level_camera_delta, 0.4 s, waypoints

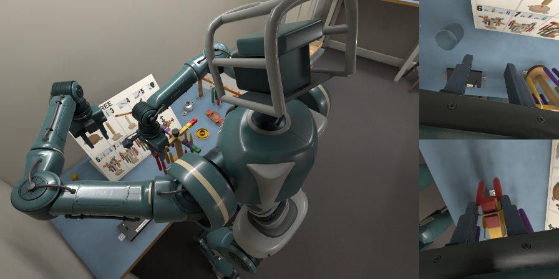R -213 679 503, -1 100 -1, -80 0 61, 33. L -408 595 510, 0 100 0, 70 -1 71, 46. Base. Camera 851, -2 76 65, 100 3 0

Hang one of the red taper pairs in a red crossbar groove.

R501501501500500500517 L500500500 B500500500
